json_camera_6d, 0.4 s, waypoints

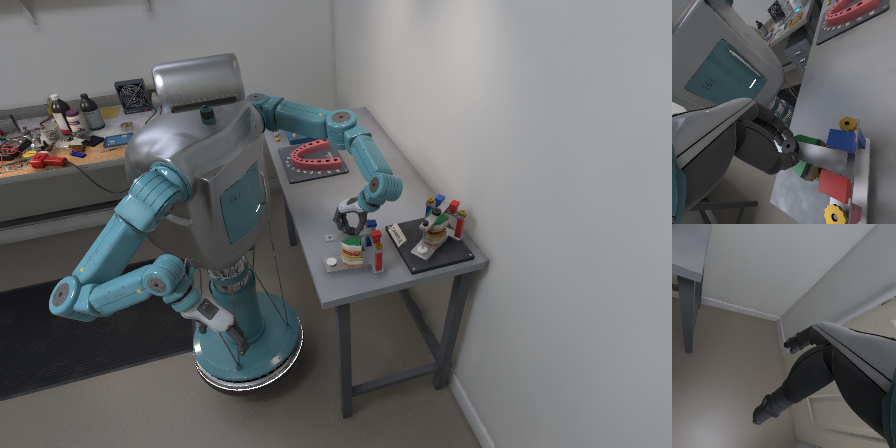R -270 273 1010, -4 74 67, 92 29 -26, 96, tips 15 -12 123, 21 106 124, 4 106 125. L 47 16 1247, 3 76 65, 87 29 -39, 20, tips 14 -30 124, 24 -66 125, 6 -65 125. Base. Camera 963, -4 -76 -65
{"right": {"position": [-0.270, 0.273, 1.010], "rotation": [0.392, -0.608, 0.690, 0.919, 0.295, -0.262], "gripper": 0.096, "thumb": [0.015, -0.012, 0.123], "index": [0.021, 0.106, 0.124], "middle": [0.004, 0.106, 0.125]}, "left": {"position": [0.047, 0.016, 1.247], "rotation": [0.488, -0.578, 0.654, 0.872, 0.293, -0.392], "gripper": 0.020, "thumb": [0.014, -0.030, 0.124], "index": [0.024, -0.066, 0.125], "middle": [0.006, -0.065, 0.125]}, "base": [0.000, 0.000, 0.000]}

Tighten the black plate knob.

{"right": {"position": [-0.270, 0.273, 1.010], "rotation": [0.392, -0.608, 0.690, 0.919, 0.294, -0.262], "gripper": 0.096, "thumb": [0.015, -0.012, 0.123], "index": [0.021, 0.106, 0.124], "middle": [0.004, 0.106, 0.125]}, "left": {"position": [0.045, 0.011, 1.242], "rotation": [0.441, -0.592, 0.674, 0.897, 0.261, -0.358], "gripper": 0.026, "thumb": [0.015, -0.027, 0.124], "index": [0.024, -0.068, 0.125], "middle": [0.006, -0.067, 0.125]}, "base": [0.000, 0.000, 0.000]}
